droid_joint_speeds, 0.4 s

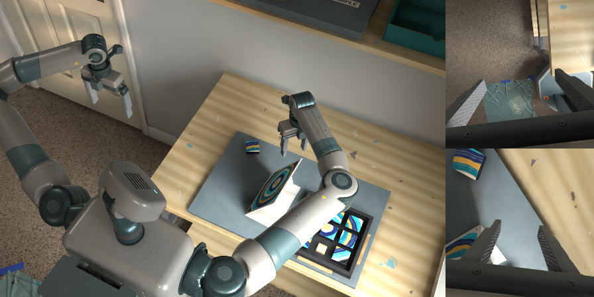R joints 84 25 -86 70 84 -89 -3, 738 -178 91, 0 0 -100, 74 -68 0, 68. L joints 125 68 -107 117 -71 98 -131, 481 396 300, 0 0 -100, 0 -100 0, 128. Torso joints 686. Base. Camera -303 -448 1578, 51 28 -82, 46 -89 -1

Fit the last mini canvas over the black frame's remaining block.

[-0.04, -0.44, -0.02, -0.20, -0.03, 0.01, 0.76, 0.47, 0.00, 0.00, 0.00, 0.00, 0.00, 0.00, 0.00, 0.00, -0.001, 0.000, 0.000, 0.000]
